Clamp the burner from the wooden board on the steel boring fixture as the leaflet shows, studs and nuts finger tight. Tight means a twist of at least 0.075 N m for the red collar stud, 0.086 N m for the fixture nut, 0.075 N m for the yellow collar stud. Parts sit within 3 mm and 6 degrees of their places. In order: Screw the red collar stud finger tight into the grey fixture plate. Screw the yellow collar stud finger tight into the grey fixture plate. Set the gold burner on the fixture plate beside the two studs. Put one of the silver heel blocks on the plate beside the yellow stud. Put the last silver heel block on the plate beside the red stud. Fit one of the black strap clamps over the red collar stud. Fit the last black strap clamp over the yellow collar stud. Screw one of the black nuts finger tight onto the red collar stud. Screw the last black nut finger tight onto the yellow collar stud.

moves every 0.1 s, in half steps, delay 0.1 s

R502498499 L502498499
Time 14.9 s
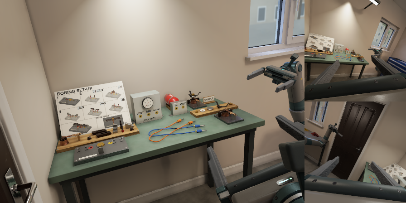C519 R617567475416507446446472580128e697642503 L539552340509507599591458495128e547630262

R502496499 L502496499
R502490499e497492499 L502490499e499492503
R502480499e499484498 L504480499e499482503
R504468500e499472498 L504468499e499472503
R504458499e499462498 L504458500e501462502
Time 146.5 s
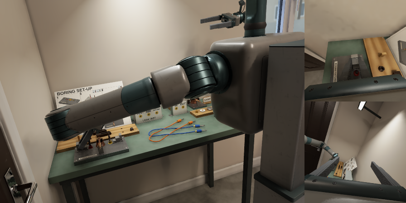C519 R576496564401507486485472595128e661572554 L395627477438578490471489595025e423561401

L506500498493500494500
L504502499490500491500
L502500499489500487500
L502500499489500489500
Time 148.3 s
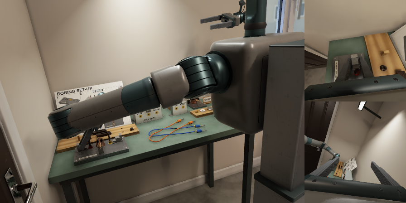C519 R577496564401507486485472595128e661572554 L395628477445582482469500595035e423561405

L502466499
L502448499
L503438503
L505440509
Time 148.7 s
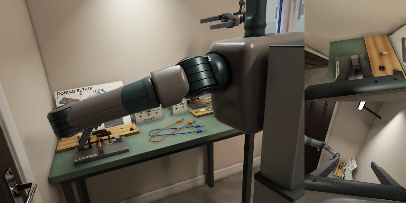C519 R576496564401507486485472595128e661572554 L395623477445582482469500595035e423559405

L510454533
L516470560500502500496
L525488597e509500603
L532500627e515492633
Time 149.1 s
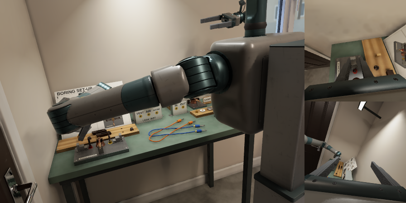C519 R576496563401507487485472595128e661572554 L397616484445582483470500595031e423558413

L538514644e525494648
L540526647e536494653
L538532635501502502500e543504638
L530530615e545508620
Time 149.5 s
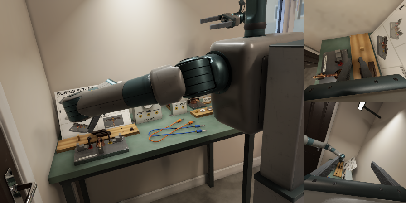C519 R576496564401507487485472595128e661572554 L403619507446582482470501595031e429557437

L521522580
L513510546
L506502521
hold
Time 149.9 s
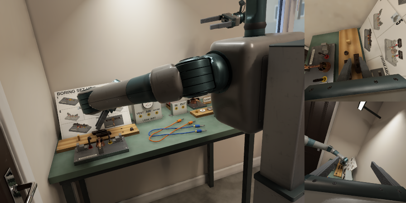C519 R577496564401507486485472595128e661572554 L407622520445581482470501595031e433558448

hold
hold
L501500497
hold
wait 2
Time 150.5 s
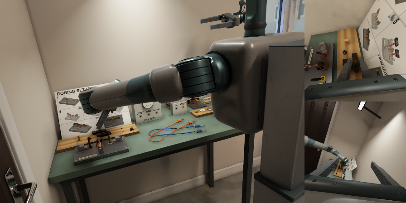C519 R577496564401507486485472595128e661572554 L407623521445582483471500596031e433559448

hold
L499498496
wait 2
L501498497
hold
